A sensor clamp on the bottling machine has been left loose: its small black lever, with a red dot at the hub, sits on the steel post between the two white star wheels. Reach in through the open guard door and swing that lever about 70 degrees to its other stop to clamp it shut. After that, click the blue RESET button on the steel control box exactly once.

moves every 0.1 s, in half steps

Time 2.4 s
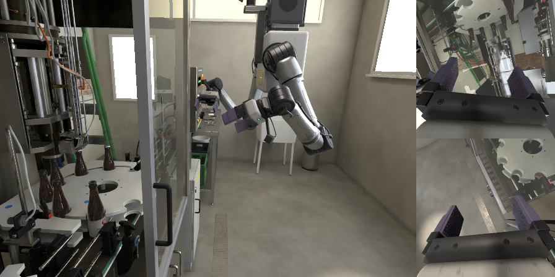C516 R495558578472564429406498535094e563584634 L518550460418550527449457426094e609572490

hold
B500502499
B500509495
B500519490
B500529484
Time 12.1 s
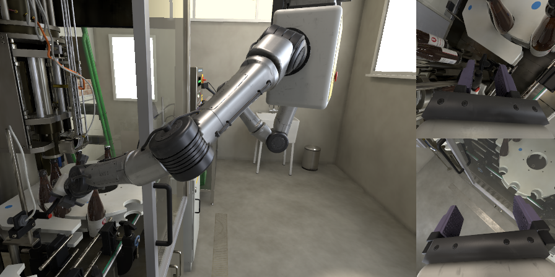C516 R494557505445564446429498570094e579584529 L387604422430561539572561534040e486543369

R506502541501508498460 L519486489
R511504580504516497460 L536474478501500498540
R513504606504522497460 L549470466504496497540
R515504611504524497460 L554470460507492495540
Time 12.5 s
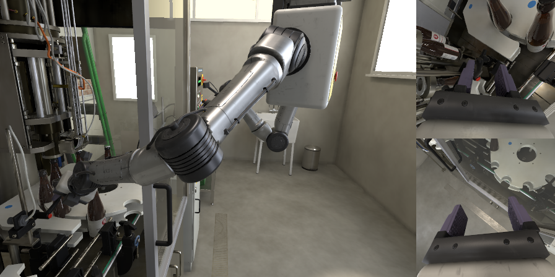C516 R496558519441566453436497576072e582584534 L394600417431561538572560535040e491540362

R514504613504526497460 L554476456512484490540
R516504614503526499460e527498548 L552480455515480488540
R515506616503524499460 L552486455518476487537
R518506615503522499460 L553488453518476487500
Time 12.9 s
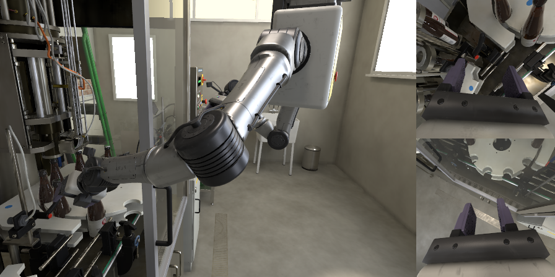C516 R499559542435567465450497586036e587583543 L405595408431563535571550550075e501536352

R516504614503524499463 L555492450518474487500
R516504614500524500500 L556494448518474487500
R516504614500522500500 L559500447518474487500
R517504612502522501500 L559502447517476489500
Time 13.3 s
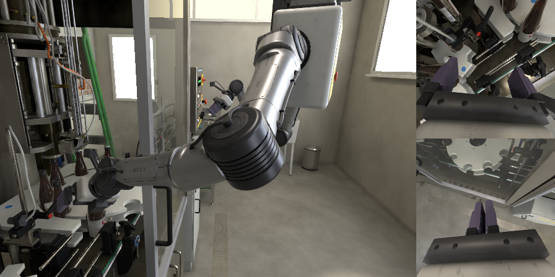C516 R503559565430567476464497593001e591582551 L416594398431565531564536568094e513534344

R517504612502522501500 L561504446517476489500
R519504613502522501500 L562504444517474489500
R518502615500522500500 L562506444517474489500e583508486
R520502614500522500500 L565510443517474489500e583510491
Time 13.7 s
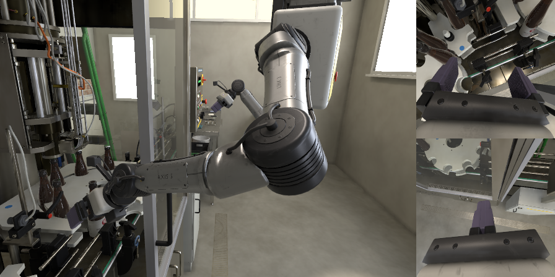C516 R506560585427567486477496597000e593580559 L427594388431567527554524581094e529533340

R520504614502520501500 L568512445516474490500e582504493
R519504613502520501500 L568510445516472490500e581500495
R519502613501520503500 L570510446518472491500e582498497
R519502613501520503500 L571512449518474491500e580496501
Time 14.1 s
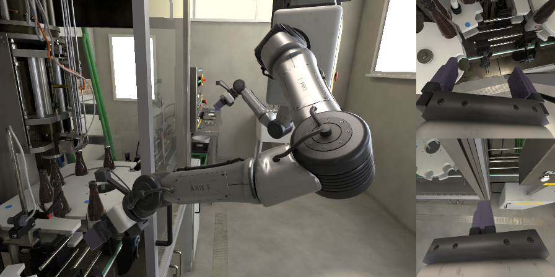C516 R511560612425566497493496600000e594576567 L443597375431569522537508593094e546533339

R521504612499520502500 L569512452515476492500
R520502611499520502500 L561510459513478493500
R519502613501520503500 L538508474509486496500
R519502613501520503500
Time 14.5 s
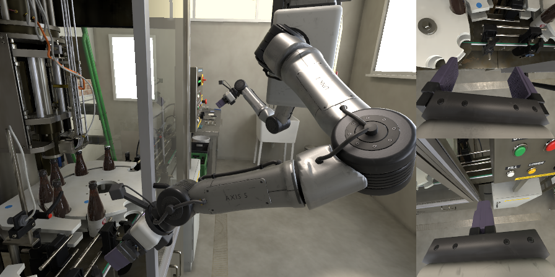C516 R515561635424565507506496600000e593572575 L455599367432571518523497597094e559532339

R519502613501518503500e496468547
R521502612501518503500
R523504613501518503500
R520504611501518503500
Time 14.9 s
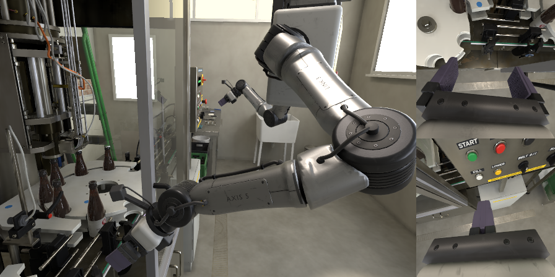C516 R519561658424563516519497598000e591565585 L455599367432571518523497597094e559532339

R521502612501518503500
R522502610501518503500
R520502602501516503500
R515502589501514503500
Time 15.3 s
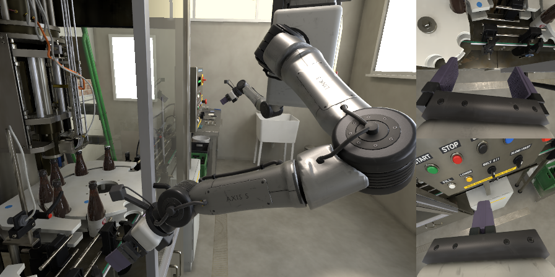C516 R523562678425562524529497596000e587555595 L455599367432571518523497597094e559532339

R510500555
hold
hold
hold
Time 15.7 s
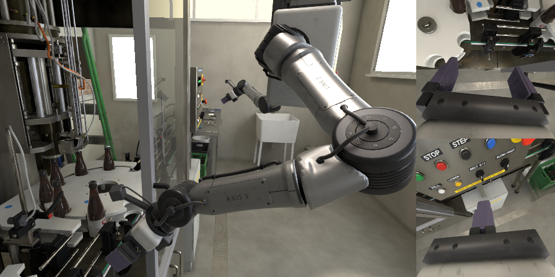C516 R525562687426561528534498594000e586550598 L455599367432571518523497597094e559532339

hold
hold
R497502501
hold
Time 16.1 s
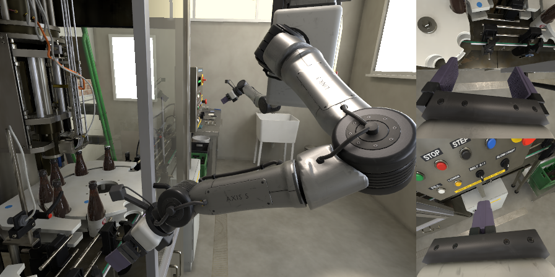C516 R525562687426561528534497594000e586550598 L455599367432571518523497597094e559532339

hold
hold
B500498501
B504491505
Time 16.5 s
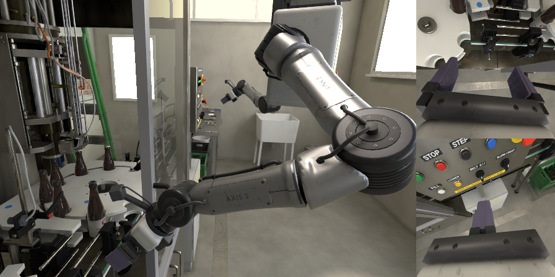C516 R525562687426561528534497594000e586550599 L455599367432571518523497597094e559532339

B510478512
B516463520
B520453525
B520452526
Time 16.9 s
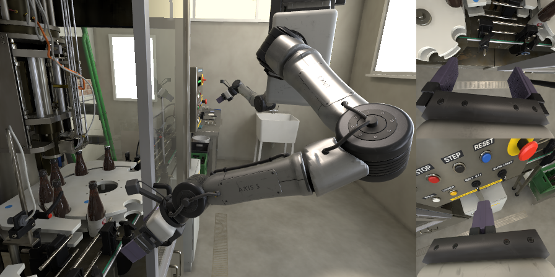C516 R515562698425561525529497596000e580550613 L462599375431571515518497598094e566532352

B516459522
B510473515
hold
hold
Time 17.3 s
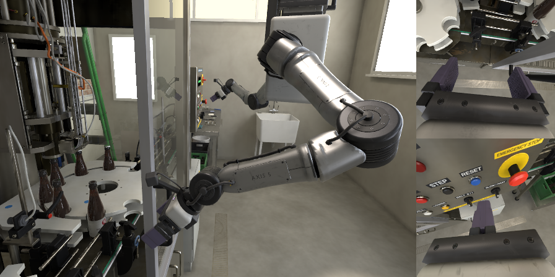C516 R506561708423561521524497597000e575550626 L467599383430571512513497599094e573532365

hold
hold
hold
hold
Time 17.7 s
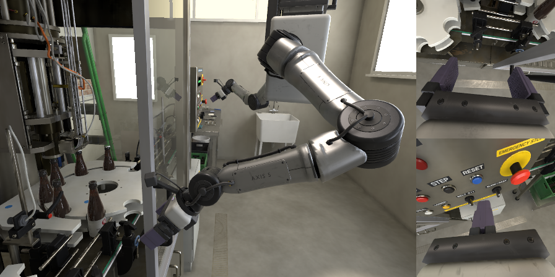C516 R506562707423561521525497597000e575550625 L467599382430571512514497599094e573532364

R481522502
R462542503
R453546500
R458532503
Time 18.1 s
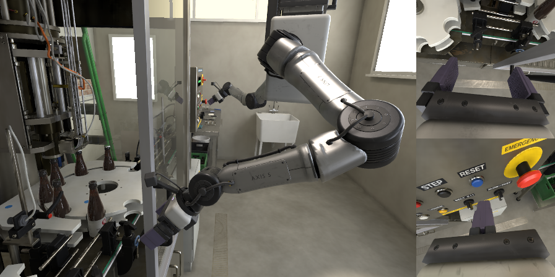C516 R501567708423561521524498597000e571549625 L467599382430571512514497599094e573532364

R462520503
R467512503
R470504502
R470500501
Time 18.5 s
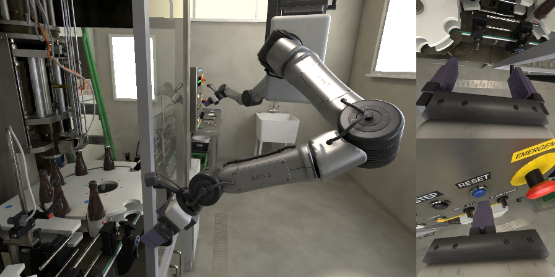C516 R493571708423561521524498597000e565545626 L467599382430571512514497599094e573532364

R472500502
R479500501
R486500502
R488500501
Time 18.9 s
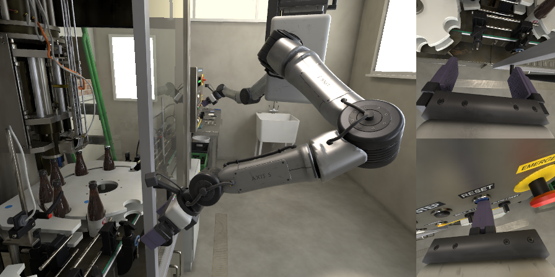C516 R490571709424561521524497597000e563543626 L467599382430571512514497599094e573532364

hold
hold
R518500500
R548500498500500500540
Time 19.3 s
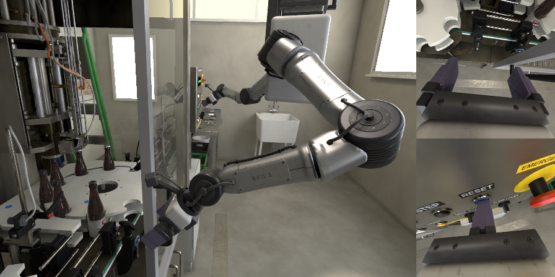C516 R491571708423561521524497597000e564544626 L467599382430571512514497599094e573532364

R578494493500500500540
R591486488500500500540
R590478487500502500540
R573478488500500500540
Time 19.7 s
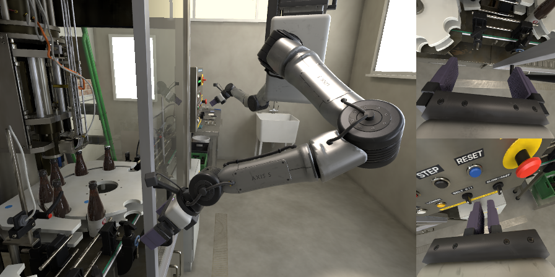C516 R506569707423561521524497597010e576553623 L467599382430571512513497599094e573532364

R544486493500500500540
R517494497500500500540
R501498498500500500540
R500500500500500500540
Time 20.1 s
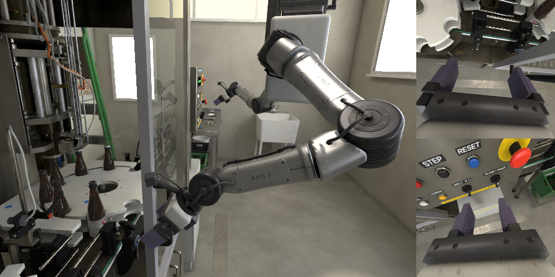C516 R514566705424561521525497597051e581555622 L467599382430571512514497599094e573532364

R500502500500500500540
R499500502500500500534
hold
R500500500
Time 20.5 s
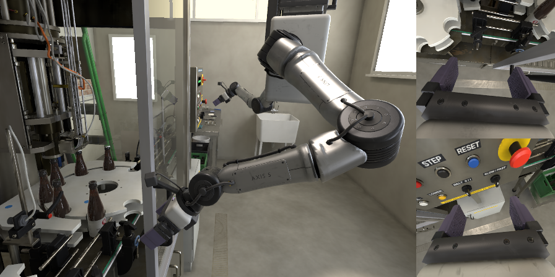C516 R514567706424561521525497597087e581555622 L467599382430571512514497599094e573532364

hold
hold
hold
hold
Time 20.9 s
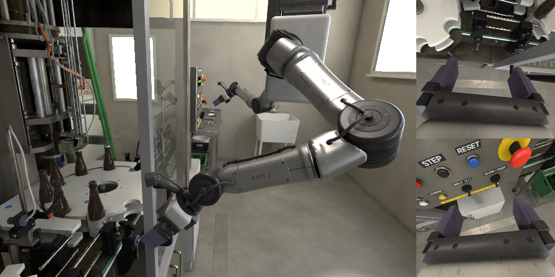C516 R514567706424561521525497597094e581555622 L467599382430571512514497599094e573532364

hold
hold
hold
hold
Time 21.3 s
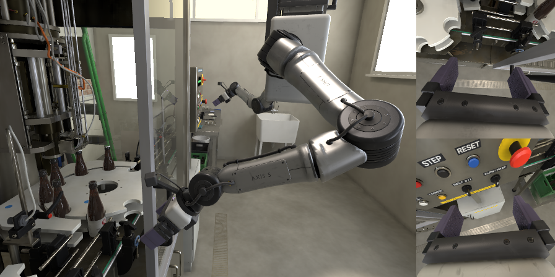C516 R514567705424561521525497597094e581555622 L467599382430571512514497599094e573532364

hold
hold
hold
hold
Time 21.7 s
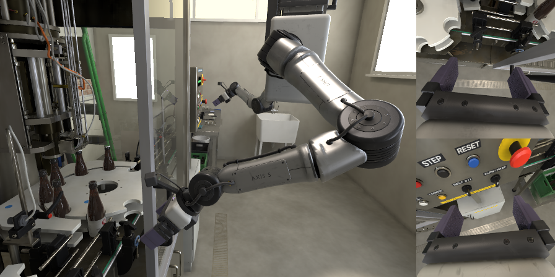C516 R514567705424561521525497597094e581555622 L467599382430571512514497599094e573532364

hold
hold
hold
hold
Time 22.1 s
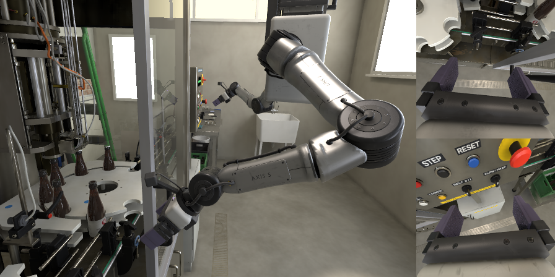C516 R514567705424561521525497597094e581555622 L467599382430571512514497599094e573532364

done
